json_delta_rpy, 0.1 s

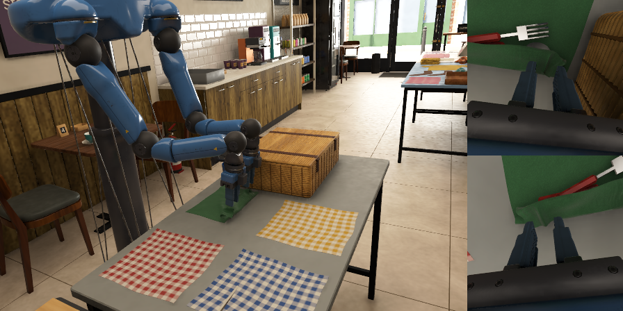R 509 -61 864, -14 0 -99, 0 100 0, 26. L 491 96 865, -13 0 -99, 0 100 0, 26. Base. Camera 1115 -1030 1451, -49 80 -34, 87 49 -7

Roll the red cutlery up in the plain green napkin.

{"right": {"position": {"x": 2.9, "y": 0.2, "z": -7.6}, "rotation": {"roll": 0.1, "pitch": 0.5, "yaw": 0.0}}, "left": {"position": {"x": 4.1, "y": 0.1, "z": -6.5}, "rotation": {"roll": 0.1, "pitch": 0.5, "yaw": 0.1}}}
